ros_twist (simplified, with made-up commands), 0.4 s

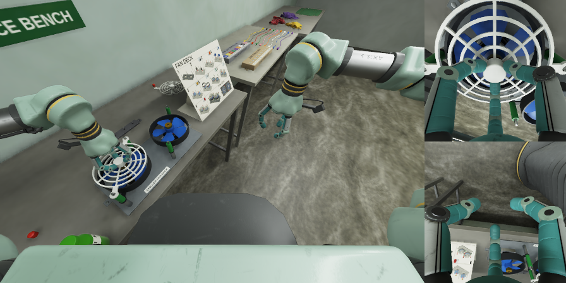R 461 -223 208, 0 0 -100, -59 81 0, 50, tips 0 -33 147, 29 17 147, -29 16 147. L 362 340 141, 0 1 -100, 74 67 1, 29, tips 0 21 146, 20 -11 146, -20 -11 146. Base. Head 0 52. Camera 101 1 584, 62 0 -79, 0 -100 0

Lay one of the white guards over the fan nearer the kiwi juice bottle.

right_twist: {linear: {x: 0.000, y: 0.000, z: 0.000}, angular: {x: 0.00, y: 0.00, z: 0.00}}
right_gripper: {position: 0.050}
right_thumb: {thumb_x: 0.000, thumb_y: 0.000, thumb_z: 0.000}
right_index: {index_x: 0.000, index_y: 0.000, index_z: 0.000}
right_middle: {middle_x: 0.000, middle_y: 0.000, middle_z: 0.000}
left_twist: {linear: {x: 0.001, y: 0.000, z: 0.015}, angular: {x: 0.00, y: 0.00, z: 0.00}}
left_gripper: {position: 0.032}
left_thumb: {thumb_x: 0.000, thumb_y: 0.044, thumb_z: 0.017}
left_index: {index_x: 0.056, index_y: -0.026, index_z: 0.026}
left_middle: {middle_x: -0.054, middle_y: -0.030, middle_z: 0.027}
cmd_vel: {linear: {x: 0.000, y: 0.000}, angular: {z: 0.000}}
head: {pan: 0.00, tilt: 0.00}
